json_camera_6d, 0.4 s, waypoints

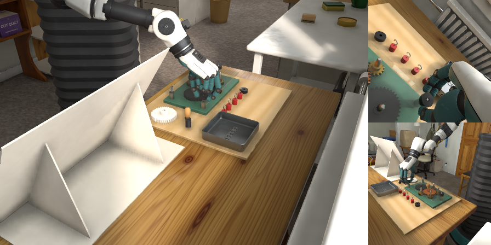R 56 -82 994, -1 83 56, 95 19 -26, 23, tips 15 28 124, 24 67 125, 7 66 125, -10 40 66, -21 39 59. Base. Camera 550, 1 -83 -56
{"arm": {"position": [0.056, -0.082, 0.994], "rotation": [0.326, -0.525, 0.786, 0.945, 0.189, -0.265], "gripper": 0.023, "thumb": [0.015, 0.028, 0.124], "index": [0.024, 0.067, 0.125], "middle": [0.007, 0.066, 0.125], "ring": [-0.010, 0.040, 0.066], "little": [-0.021, 0.039, 0.059]}, "base": [0.000, 0.000, 0.000]}

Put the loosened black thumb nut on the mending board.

{"arm": {"position": [0.056, -0.082, 0.993], "rotation": [-0.034, -0.559, 0.829, 0.999, -0.011, 0.034], "gripper": 0.002, "thumb": [0.019, 0.062, 0.110], "index": [0.021, 0.050, 0.120], "middle": [0.006, 0.049, 0.118], "ring": [-0.010, 0.040, 0.063], "little": [-0.021, 0.039, 0.057]}, "base": [0.000, 0.000, 0.000]}
